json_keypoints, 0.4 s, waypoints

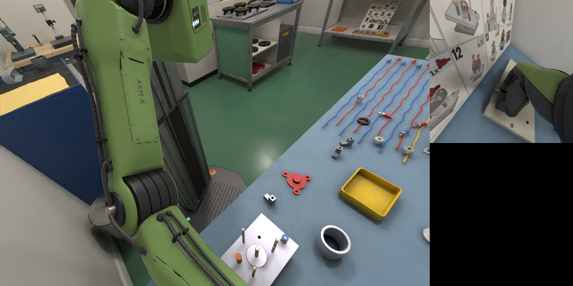R 424 -584 859, 0 0 -100, -37 -93 0, 1, tips 17 35 106, 18 57 107, 7 44 65, -10 41 59. Base. Camera 380 -449 1351, -36 60 -72, 91 40 -13
{"arm": {"points": [423.7, -584.2, 979.4, 428.1, -574.6, 859.4, 420.3, -594.1, 859.4], "thumb": [17.5, 34.6, 105.8], "index": [18.5, 57.4, 107.1], "middle": [6.5, 43.6, 65.4], "ring": [-10.1, 40.8, 58.7]}, "base": [0.0, 0.0, 0.000]}

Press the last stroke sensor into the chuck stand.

{"arm": {"points": [423.5, -583.1, 997.6, 427.8, -574.9, 877.6, 420.5, -594.0, 877.7], "thumb": [17.6, 37.5, 104.7], "index": [19.0, 54.0, 106.1], "middle": [6.6, 44.6, 64.1], "ring": [-10.1, 42.1, 57.5]}}
